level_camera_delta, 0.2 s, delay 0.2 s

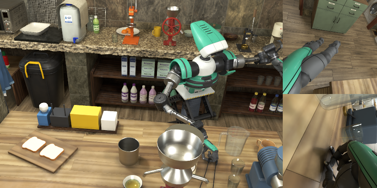R 427 1206 1178, -15 85 -51, 95 -1 -30, 1, tips 18 35 106, 19 57 108, 7 44 65, -10 41 58, -21 40 53. L 941 875 1614, -20 59 -79, -94 -34 -1, 48, tips 69 -87 87, 34 -144 97, 5 -157 98, -23 -148 94, -49 -123 83. Base. Camera 1209, 2 54 84, 100 -3 0

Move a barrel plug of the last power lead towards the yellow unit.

R507417505496500479499t500509495i501491495m500501498r500501498l500501498 L500500500500500500500i500498497l500499499 B500500500
